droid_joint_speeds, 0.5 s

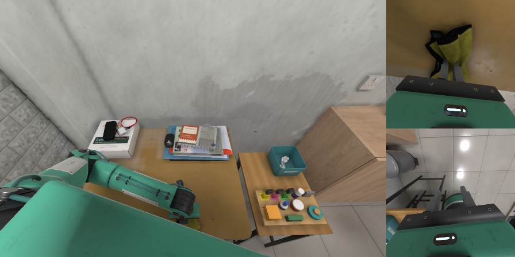R joints 1 93 -40 88 96 -51 57, 376 -695 118, 1 1 -100, -89 -46 -1, 50. L joints 36 36 -95 123 32 -85 110, 272 103 19, 1 1 -100, 32 -95 0, 11. Torso joints 729. Base. Head 17 49. Camera 126 21 778, 63 20 -75, 29 -96 0

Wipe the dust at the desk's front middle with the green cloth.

[0.00, 0.02, 0.00, 0.02, 0.00, 0.01, 0.02, 0.55, -0.14, 0.15, -0.15, 0.21, -0.26, 0.00, 0.15, 0.94, -0.001, 0.000, 0.000, 0.000, 0.00, 0.00]
